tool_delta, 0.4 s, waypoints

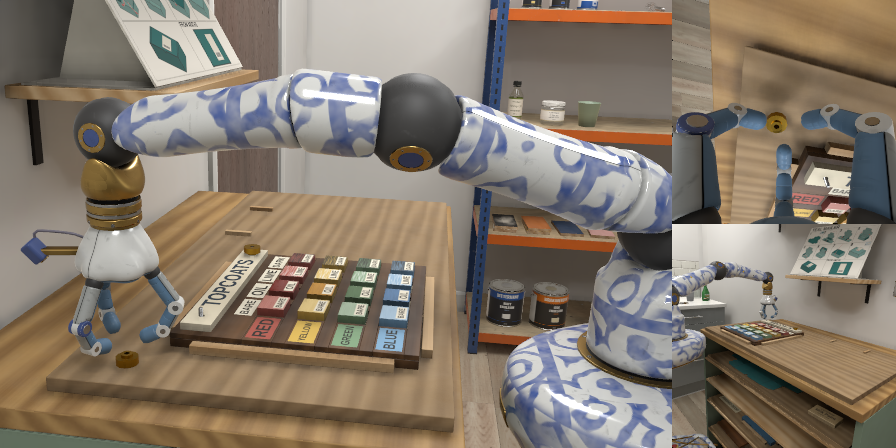R -245 375 756, -2 100 3, 40 -2 91, 41, tips 0 -29 132, 25 14 133, -25 14 133. Base. Camera 418, 1 28 96, 100 -3 0

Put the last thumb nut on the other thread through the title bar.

R499503507500498523500t500500500i500500500m500500500 B500500500
